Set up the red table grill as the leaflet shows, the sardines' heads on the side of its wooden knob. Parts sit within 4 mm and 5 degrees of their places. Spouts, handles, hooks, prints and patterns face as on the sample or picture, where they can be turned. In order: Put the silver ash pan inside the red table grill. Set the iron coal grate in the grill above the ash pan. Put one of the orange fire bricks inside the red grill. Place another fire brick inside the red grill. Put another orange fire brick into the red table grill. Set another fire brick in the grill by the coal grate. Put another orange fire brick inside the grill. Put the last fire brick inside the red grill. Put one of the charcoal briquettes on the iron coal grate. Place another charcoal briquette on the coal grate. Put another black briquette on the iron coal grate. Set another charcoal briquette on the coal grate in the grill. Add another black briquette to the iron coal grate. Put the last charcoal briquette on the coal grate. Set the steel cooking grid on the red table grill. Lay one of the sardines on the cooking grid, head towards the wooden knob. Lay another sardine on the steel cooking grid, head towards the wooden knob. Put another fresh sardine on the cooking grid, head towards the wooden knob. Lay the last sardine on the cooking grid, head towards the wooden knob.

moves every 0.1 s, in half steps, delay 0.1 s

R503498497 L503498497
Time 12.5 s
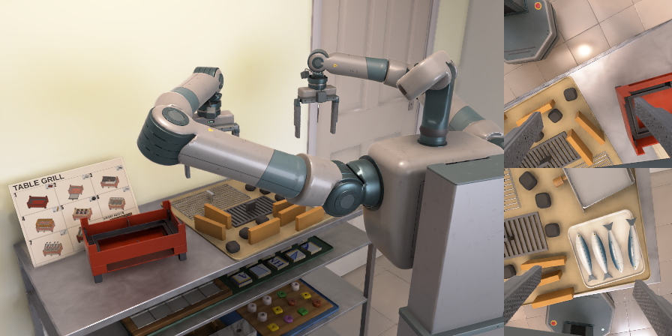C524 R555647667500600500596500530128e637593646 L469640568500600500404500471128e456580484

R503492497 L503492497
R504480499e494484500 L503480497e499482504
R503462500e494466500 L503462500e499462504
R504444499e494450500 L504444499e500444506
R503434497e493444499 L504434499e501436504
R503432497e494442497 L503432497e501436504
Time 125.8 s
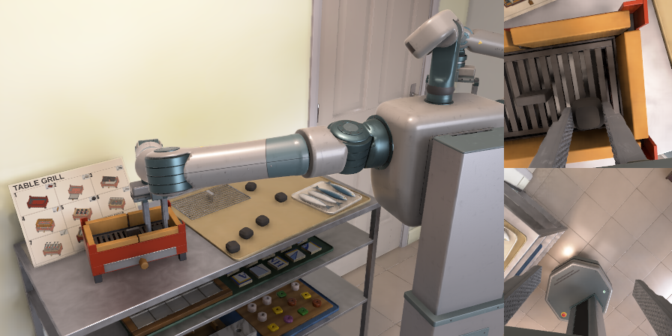C524 R665626649501600500593499464128e746579636 L424694576500600500591500542041e453606498

hold
L501498499
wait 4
L504498501
hold
hold
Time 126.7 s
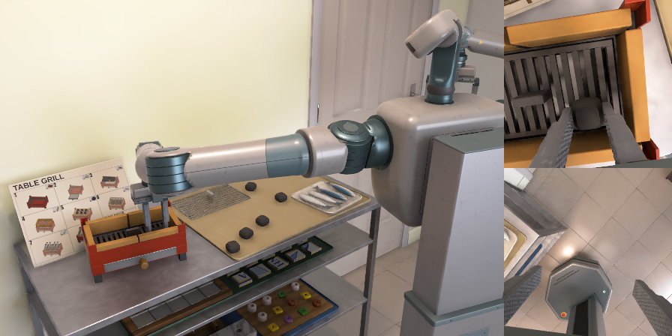C524 R665626648500600500593500464128e746579636 L424694576500600500591500542041e452606498

hold
hold
L503500500500500500510
L501500499500500500509
L501498499
hold
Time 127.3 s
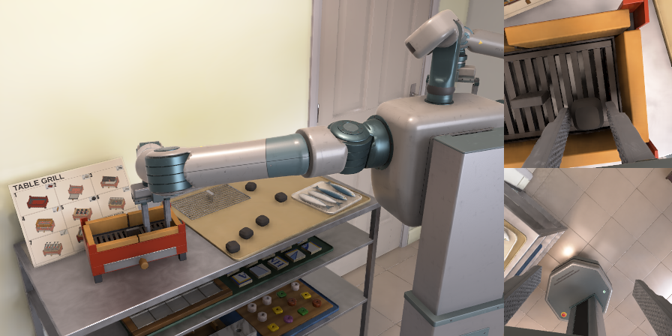C524 R665626648501600500593500464128e746579636 L424695576500600500591500542050e452606498

L503484497
L503466497
L507436504
L517406511
L537394531
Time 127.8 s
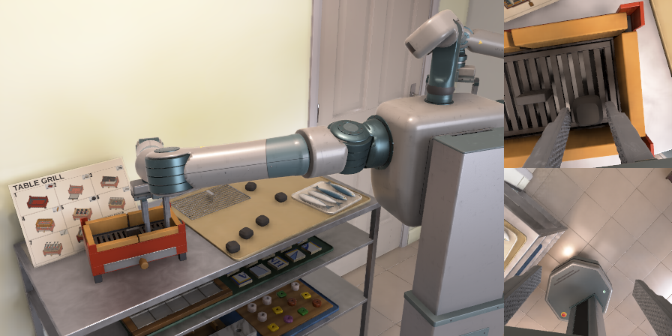C524 R665626648501600500593499464128e746579636 L425688576500600500591500542050e453606497

L564404555500498500500
L589436578500496500500
L604470594
L613500599499496499500e486466593
L616516602499496499500e486466605
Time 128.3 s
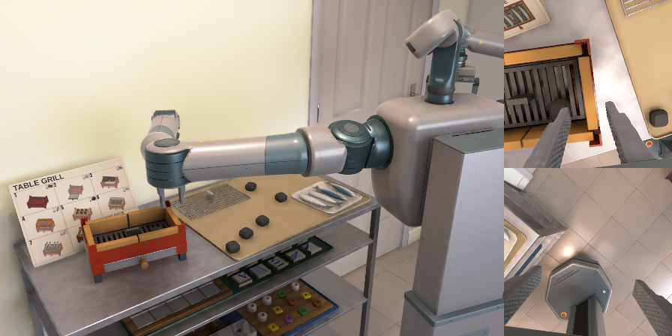C524 R665626649501600500593499464128e746579636 L440674591499600500590501544050e450602508

L616522602501494499500e490466612
L614524601501494499500e495470620
L614522601501494499500e501472626
L614524601e508476636
L616524602501496499500e515482640
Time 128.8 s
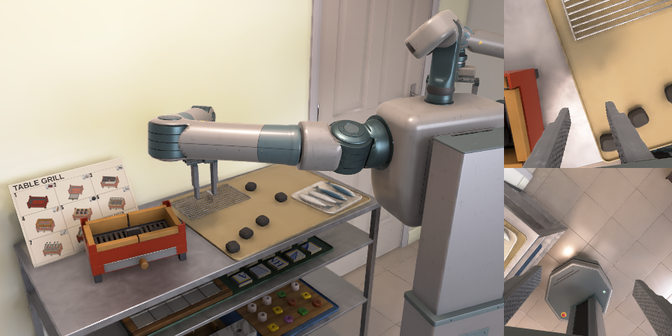C524 R665626648501600500593499464128e746579636 L464679613500600500588501548050e449595533

L616526602501496499500e524484643
L614526601501494499503
L614526601501494499500
L614528601
L613528602503496500500
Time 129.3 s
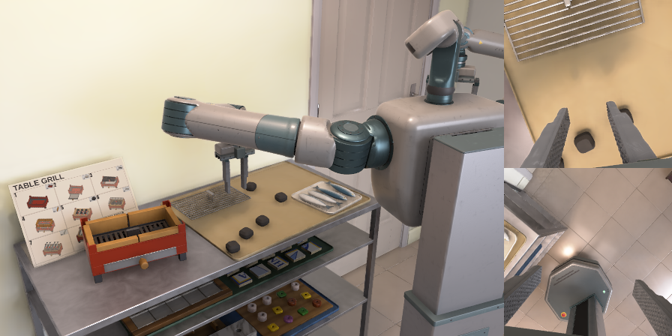C524 R665626649501600500593499464128e746579636 L488685635500600499586500551053e456593563

L613530599503496500500
L611532601503494500500e572512632
L610534599
L609538598500496500500
L597540586
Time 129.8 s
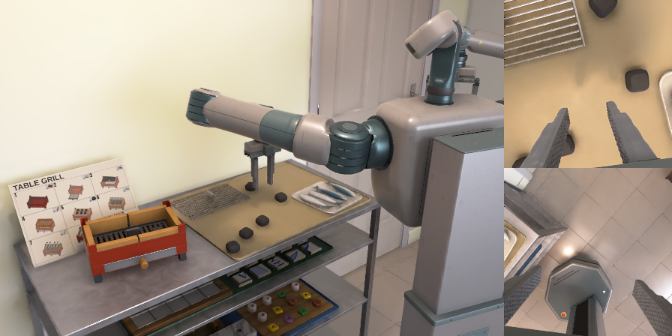C524 R665626649500600500593500464128e746580636 L512692657500600500584500554053e471596591

L579544568
L552542544503498500500
L527538521
L510526507
hold
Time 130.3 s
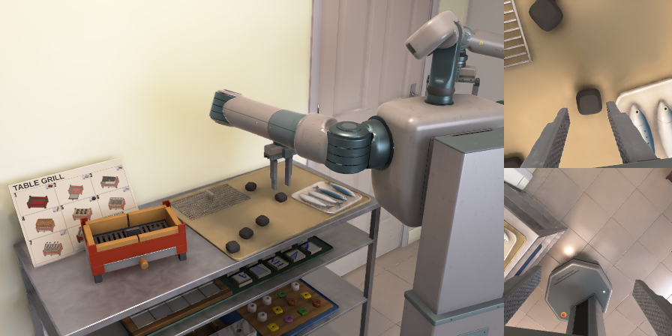C524 R665626649500600500593500464128e746580636 L526701669500600499583501555053e481602603

hold
hold
hold
hold
L497498497
L496498496
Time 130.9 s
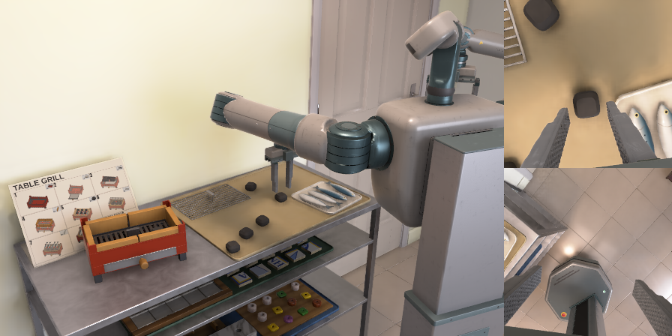C524 R665626649500600500593500464128e746580635 L526702669500600500583500555053e481603603

hold
L497498497
hold
hold
L497510497
L497524497
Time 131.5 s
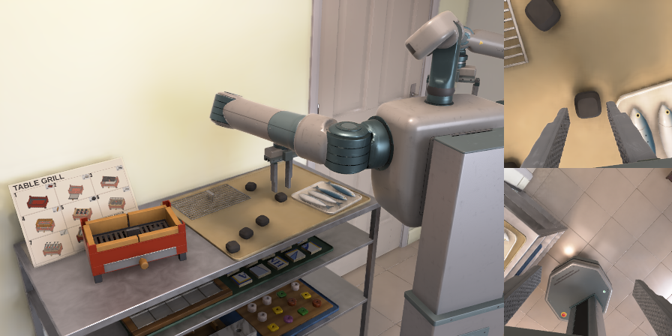C524 R665626649500600500593500464128e746580635 L525702669500600500583500555053e481603603

L497540497
L500544497
L500540497
L500528497
L500516497
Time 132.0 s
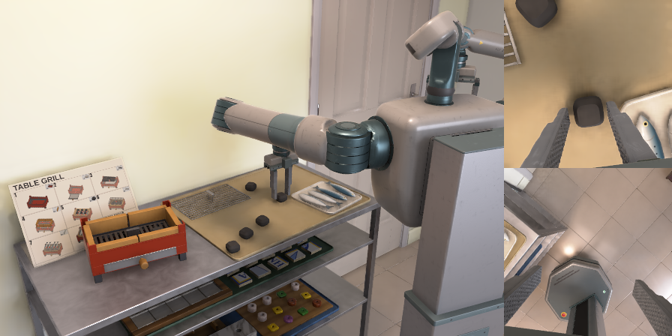C524 R665626649500600500593500464128e746580635 L525711669500600500583500555053e482608604

L500506497501500499460
L501500499501500499460
L499498499500500500460
L499498499500500500490
L499496499500500500490
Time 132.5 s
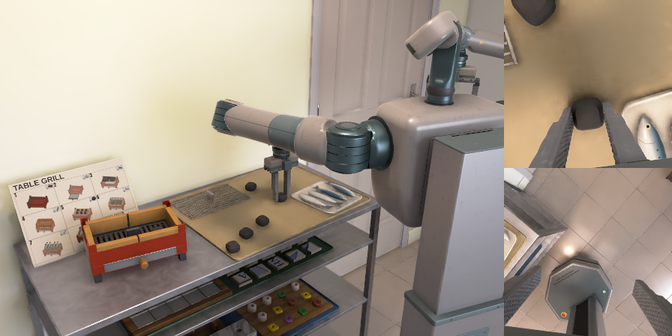C524 R665626649500600500593500464128e746580635 L525712669500600500583500555041e482609604

L494482494500500500490
L487464487e489472491
L460450469
L431446448500502500500
L403446428
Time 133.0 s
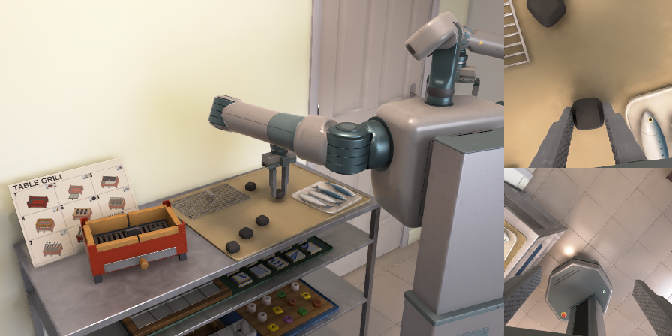C524 R666626649500600500593500464128e746580635 L518704664500600500584500555041e477603599

L386448413500504500500
L377450408499504499500
L376450406499506499500e428472382
L376452406
L376454406499506501500
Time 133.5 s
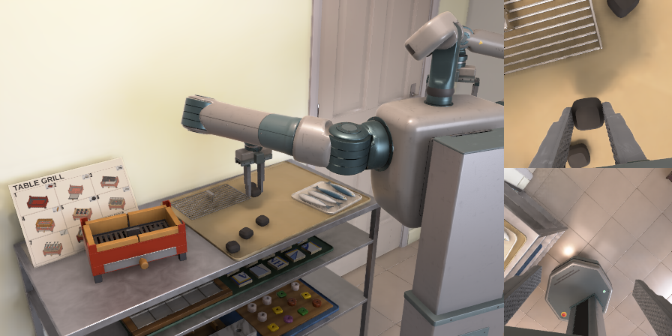C524 R665625649500600500593500464128e746579635 L494694647501600501585499552041e460597574

L376456406499506501500
L376456406499506501500
L376456406500504500500e468492383
L376456406500504500500
L376458406500506500500
